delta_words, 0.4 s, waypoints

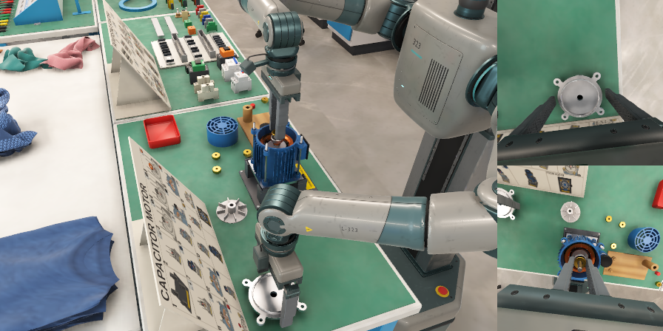R 75 609 835, 1 100 0, -32 0 95, 29. L 57 775 476, -1 100 0, 32 0 -95, 123. Base. Camera 1621, 0 66 75, 100 0 0

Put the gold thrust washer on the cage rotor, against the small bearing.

R down 11 close 3 L right 0 B500500500
